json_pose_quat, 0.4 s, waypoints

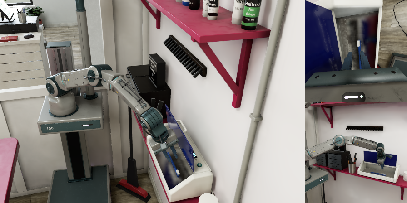R 610 510 121, 0 40 -92, 11 -91 -40, 21. Camera 1518 269 944, -85 14 -51, 16 99 1
{"arm": {"position": [0.610, 0.510, 0.121], "rotation": [0.205, -0.977, -0.053, -0.011], "gripper": 0.021}}

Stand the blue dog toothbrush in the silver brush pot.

{"arm": {"position": [0.622, 0.515, 0.079], "rotation": [0.221, -0.974, -0.055, 0.003]}}
